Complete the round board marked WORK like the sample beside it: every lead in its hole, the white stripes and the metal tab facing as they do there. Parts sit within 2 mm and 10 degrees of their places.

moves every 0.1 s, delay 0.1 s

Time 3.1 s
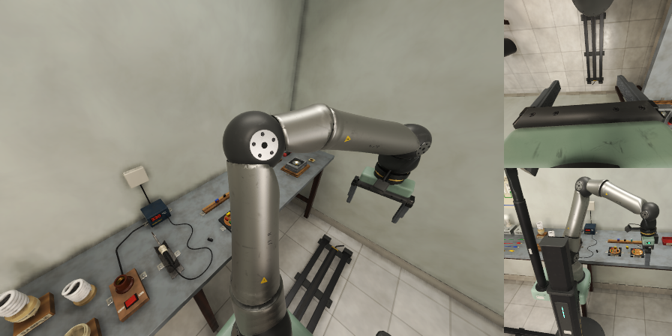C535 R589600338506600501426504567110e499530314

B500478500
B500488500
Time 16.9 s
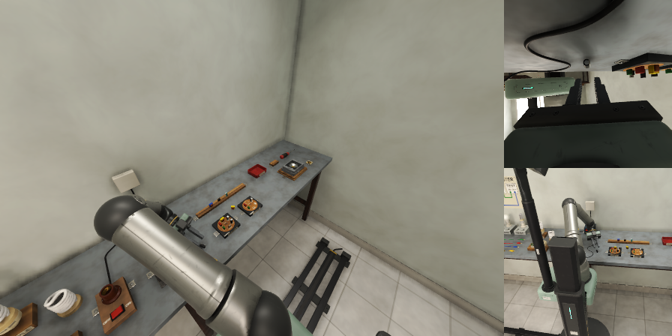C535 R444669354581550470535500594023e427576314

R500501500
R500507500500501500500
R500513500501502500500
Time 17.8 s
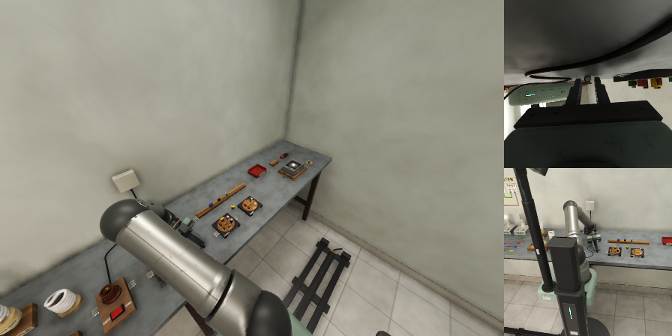C535 R444677354581550469537499593023e425582317

hold
hold
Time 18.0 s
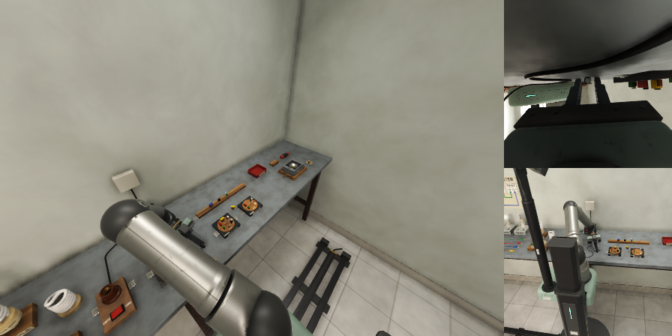C535 R444677354581550469537499593023e425582317

R500500500500500500476
hold
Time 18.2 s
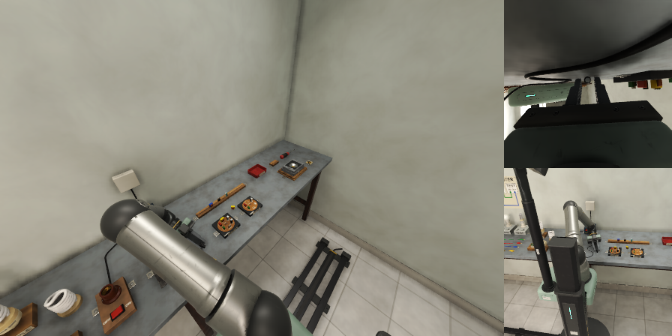C535 R444677354581550469537499593012e425582317

hold
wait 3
R500490500
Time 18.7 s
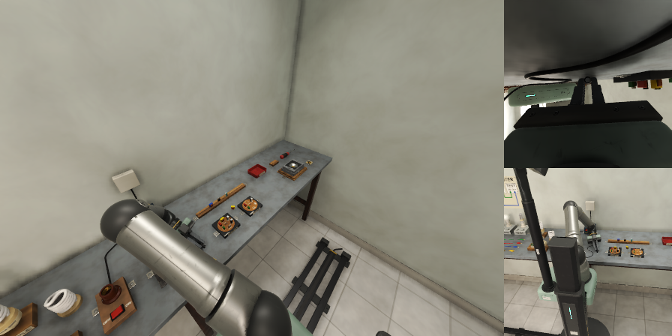C535 R444677354581550469537499593011e425582317

R502479502502500502500
R508473508507500509500
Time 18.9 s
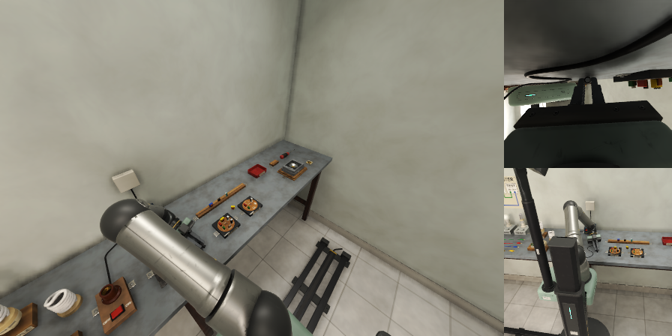C535 R444674354580551469537499593011e427578315

R515472514512500516500
R522477521516500522500
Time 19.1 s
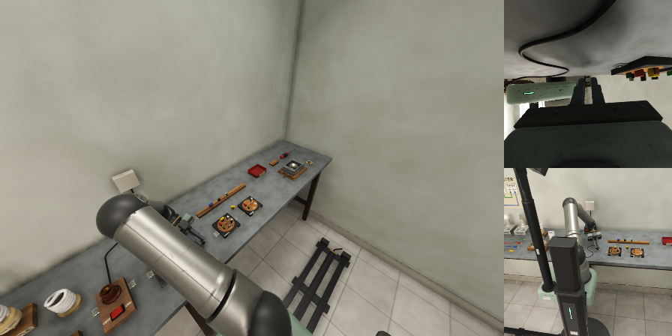C535 R446668357575560473537496593011e432567313

R526486526519500526500e541445486
R529491529521501528500
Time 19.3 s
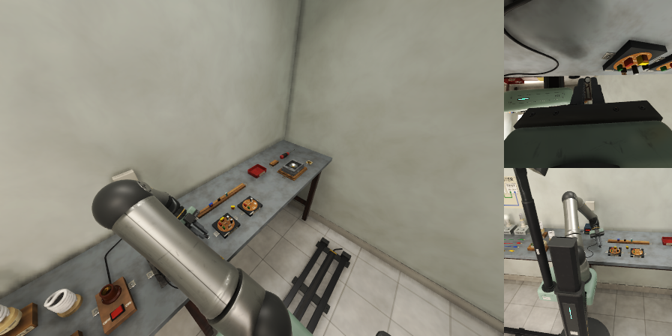C535 R452663362563575482538490592011e441554310

R530493530521501528500
R532496533519502529500
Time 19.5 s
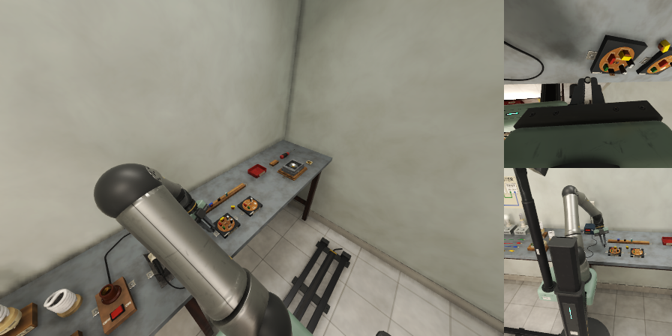C535 R458662368545589495542484589011e452544309

R533497535518503529500
R531498532515503525500e549480510
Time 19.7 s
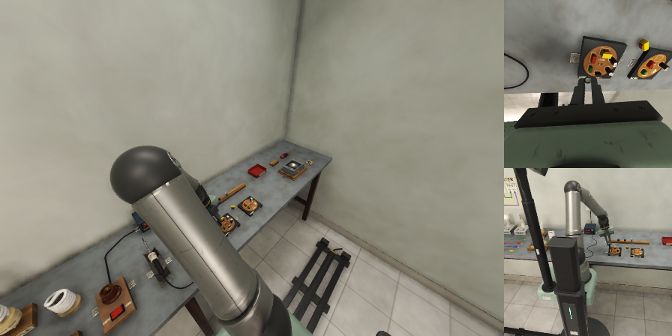C535 R466661375525597507548482586011e466537310

R527498528512502520500e540489512
R525499527510503518500e541493516
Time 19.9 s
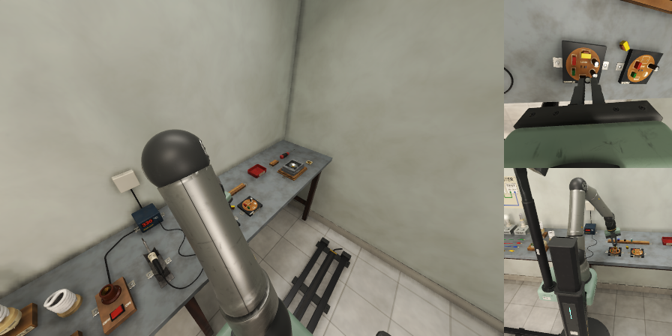C535 R472660382507598517553482583011e474535313

R528500528509503518500e543496520
R529500529507503517500e543500522
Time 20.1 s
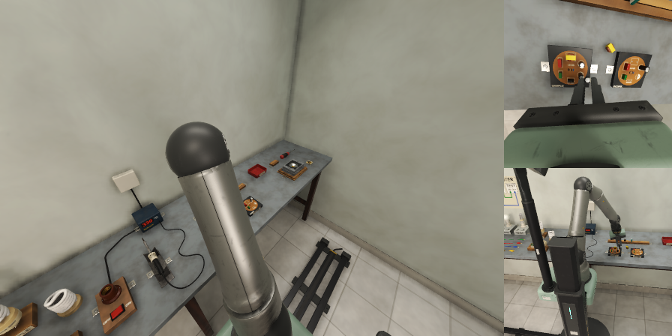C535 R478660388495597524557483580011e484534317

R530501531506504516500e542505524
R535502535505504516500e542510528
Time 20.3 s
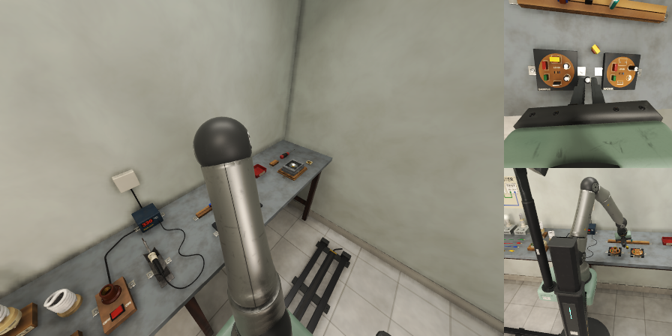C535 R485660394484594529562486578011e493535322

R539504539504504516500
R536508536501504513500
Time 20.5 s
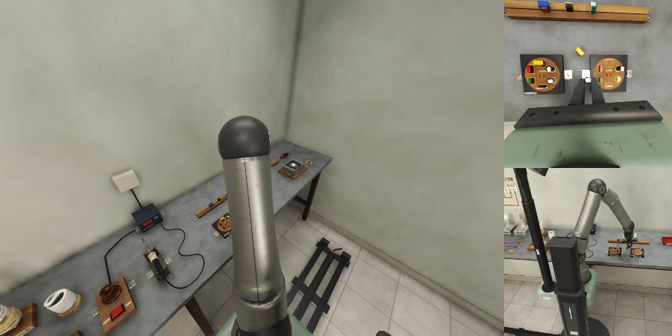C535 R493661402474590533565491575011e502538329

R529512529499504509500
R517516517499502505500
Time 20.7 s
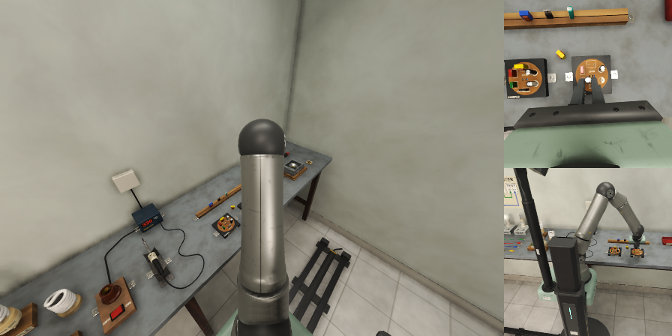C535 R500663410466588534568497573011e507543336

R508517507500501502500
R502511502
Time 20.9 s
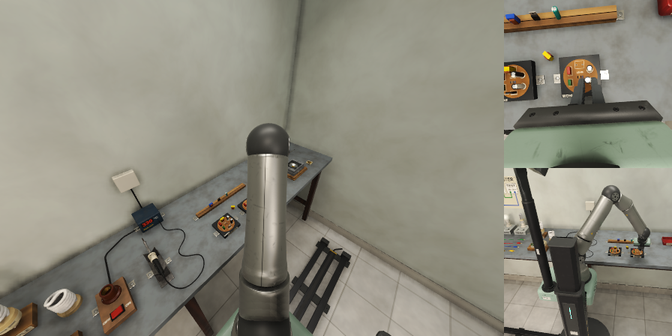C535 R504667413464587534569500572011e509546339

hold
hold
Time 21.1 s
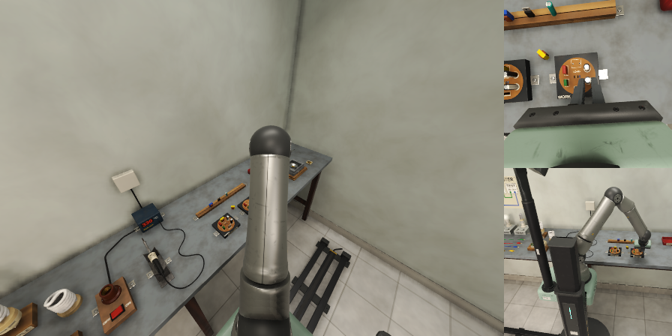C535 R504669413464587535569500572011e509546340

hold
hold
R500503499
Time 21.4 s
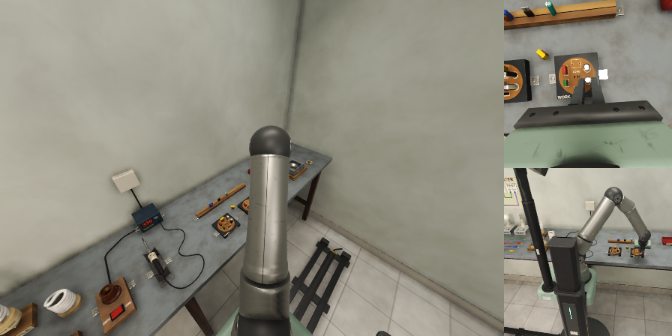C535 R504669413464587535569500572011e509546340

R500505499
R500506500
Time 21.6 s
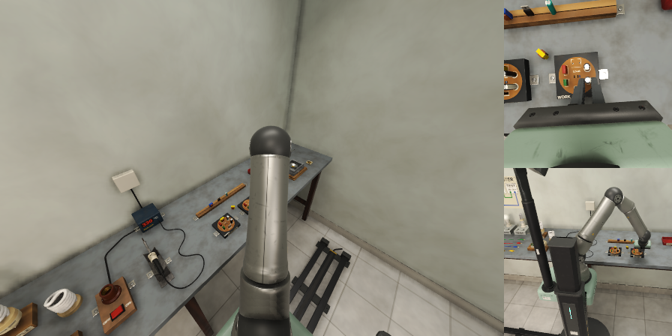C535 R504670413464587535569500572011e510547340

R500505500
R500504500
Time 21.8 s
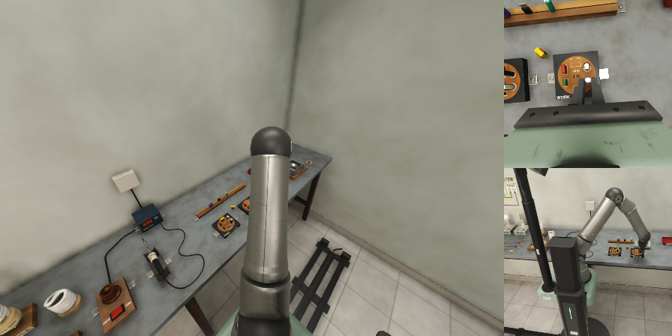C535 R504671413464587535569500572011e510547341

R500504500
R500503500
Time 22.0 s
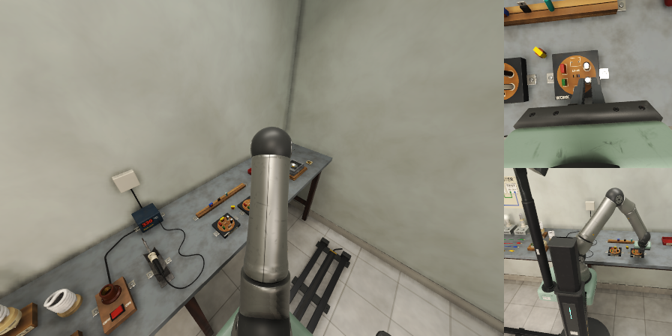C535 R504672413464587535569500572011e510548341

hold
hold
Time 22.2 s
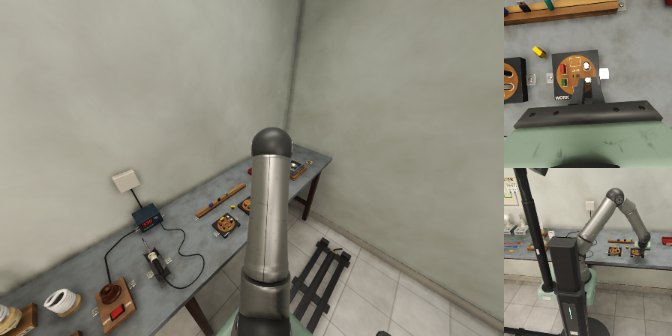C535 R504672413464587535569500572011e510548341

R500501500500500500515
hold
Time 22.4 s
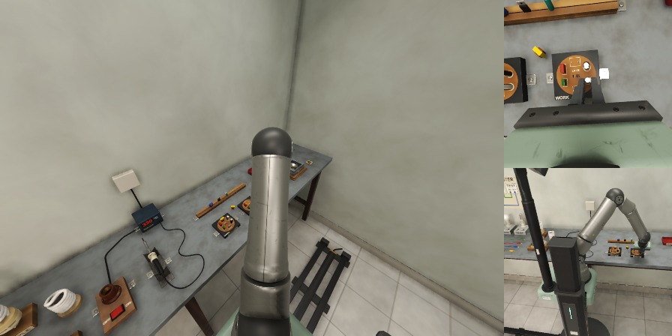C535 R504672413464587535569500572026e511548341

hold
hold
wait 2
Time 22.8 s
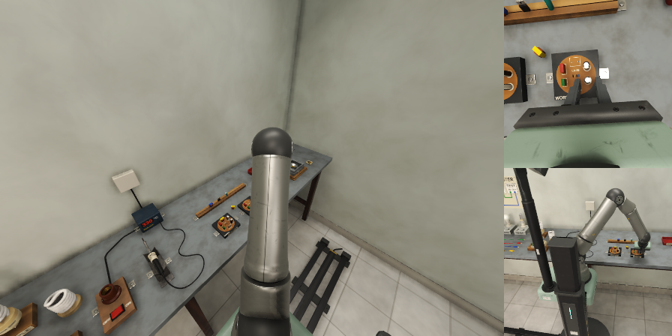C535 R504672413464587535569500572026e511548342

R499491500
R497481499500499498500
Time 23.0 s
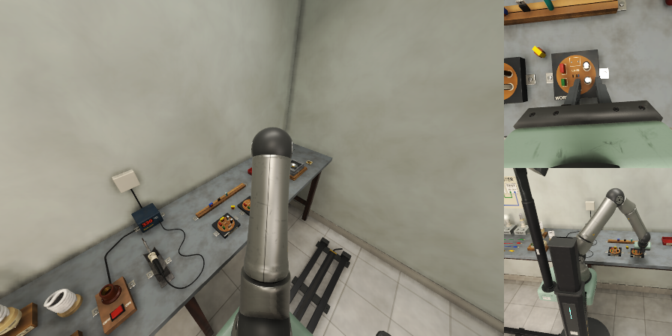C535 R504671413464587535569500572026e510547340

R489475497501494493500
R479475496502489487500
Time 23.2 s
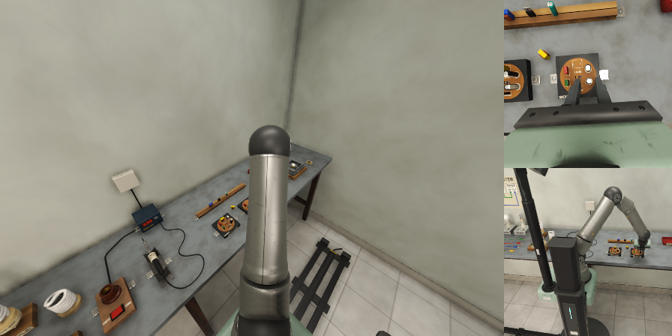C535 R502665413467588534566496575026e506544337

R468482495500482484500
R461491494498476484500
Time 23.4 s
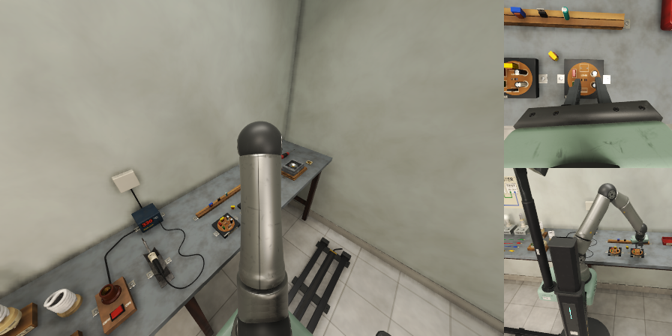C535 R495661412474591531555488583026e499541333

R458498493495472490500
R460502492492471497500
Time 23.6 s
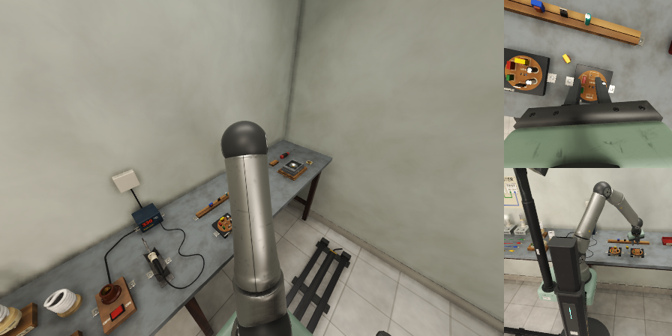C535 R486660410476595522535487593026e493541333

R465508494491474503500
R472514495492480507500
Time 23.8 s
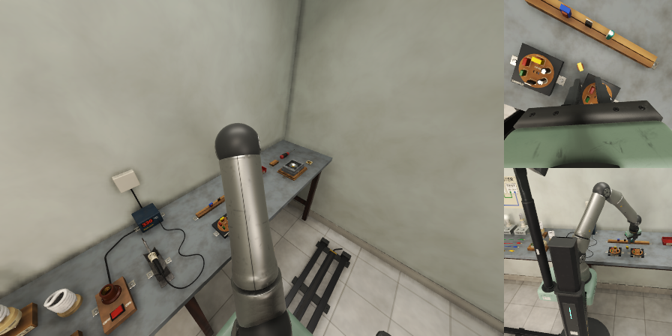C535 R478662409471595510515494599026e491544336

R484517497495488506500
R494517499498495503500
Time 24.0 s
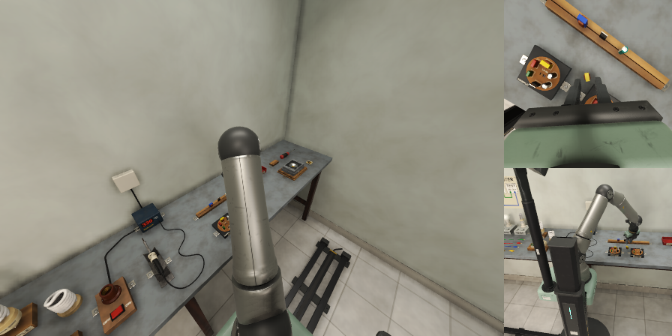C535 R474665408466594502505499600026e492548340

R499511499
hold
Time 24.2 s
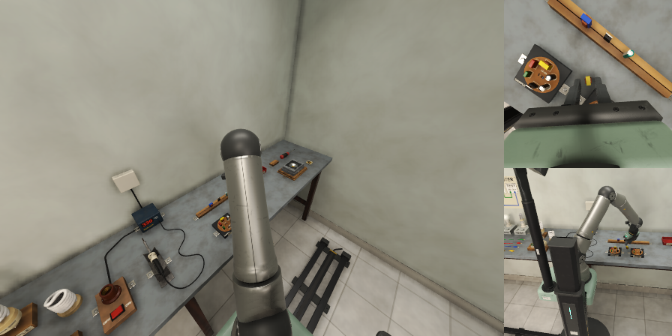C535 R473668408466594502504500600026e492549342

R500500500
hold
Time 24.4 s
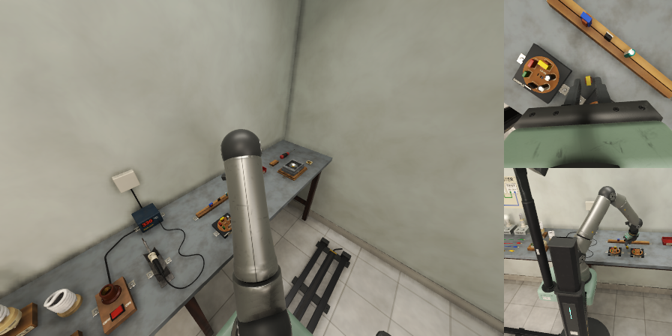C535 R473668408466594502504500600026e492549342

R500501500
R500507500500498500500
R500513500500496500500
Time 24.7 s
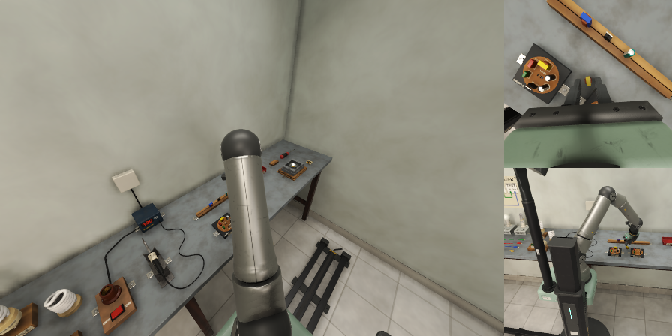C535 R473669408466594502504500600026e492550343

R500515500
R500513500500499500500
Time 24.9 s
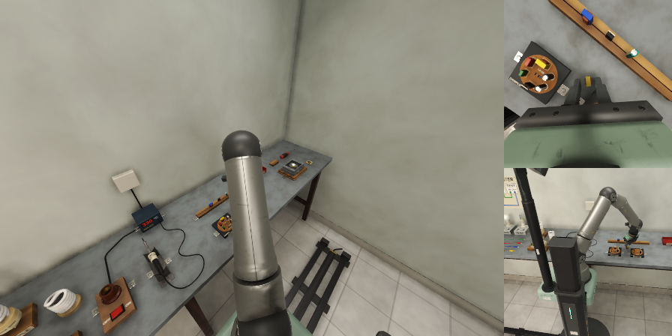C535 R473672408466594501501500600026e493552345

R500511500
R500507501
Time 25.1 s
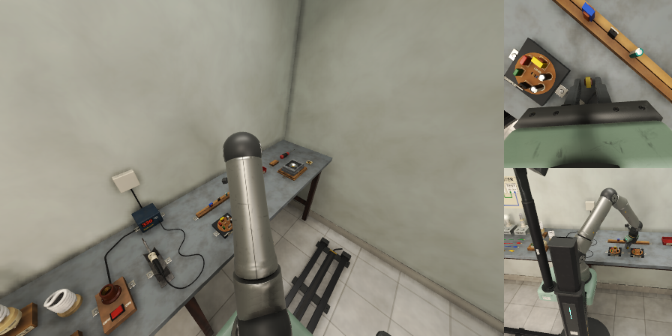C535 R473675408466594500500500600026e493553346

R500503500
hold
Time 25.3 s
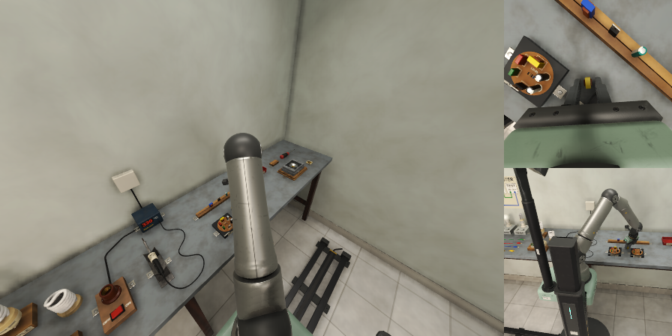C535 R473676408466594500500500600026e493554347

hold
hold
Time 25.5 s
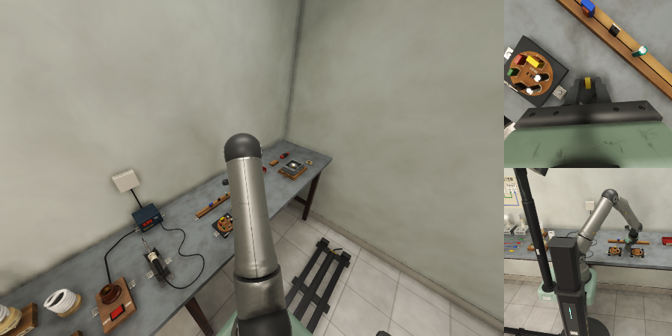C535 R473676408466594500500500600026e493554347

R500500500500500500473
hold
hold
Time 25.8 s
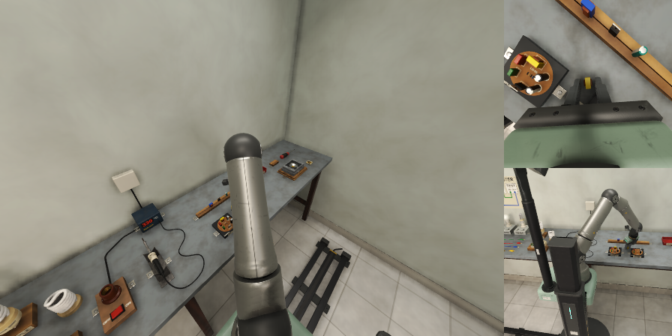C535 R473676408466594500500500600015e493554347

hold
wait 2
R500490500
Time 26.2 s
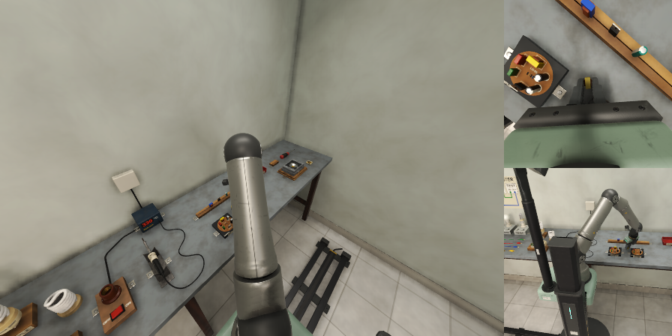C535 R473676408466594500500500600015e493554347

R500480500500503500500
R503476502501513498500e491483481
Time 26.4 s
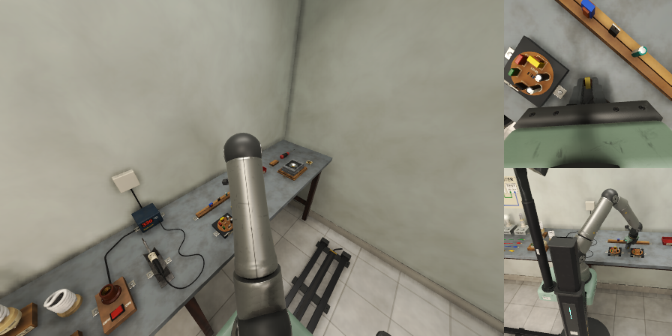C535 R473673408465594501501500600015e493551344

R506478503503522496500
R507483504503529495500
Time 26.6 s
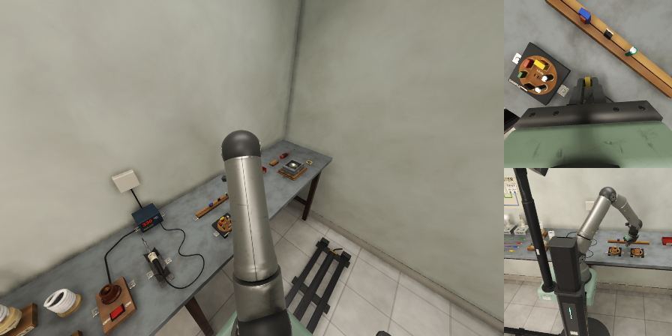C535 R474668408468594506514498599015e490547339

R509490504503533496500
R509495505503534498500
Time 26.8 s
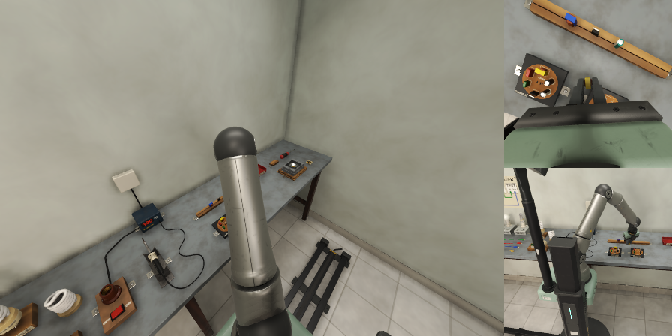C535 R476665409474595515537495593015e487544335

R510496504503534499500
R510497504503534500500
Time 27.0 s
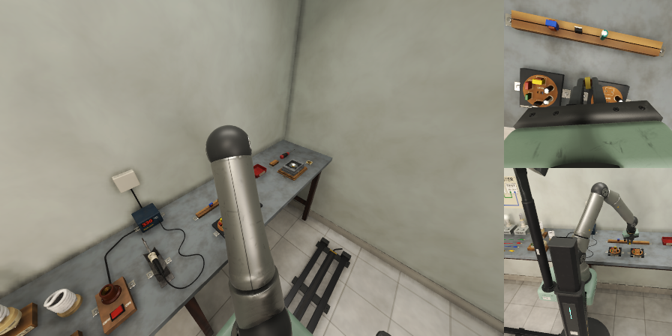C535 R478664410480595524560493580015e484543332

R509498505503535501500
R509499505502535502500
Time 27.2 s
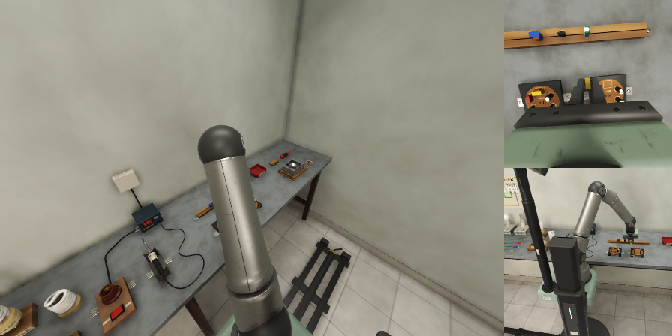C535 R480663411487594530578491561015e480543330

R509500505502535502500e469507493
R510500505501534503500e466511494
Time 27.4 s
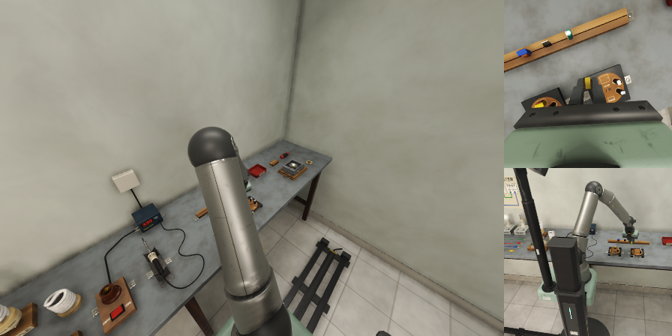C535 R482663412494594534592492538015e473544329

R509500505501534504500
R510501505501535503500
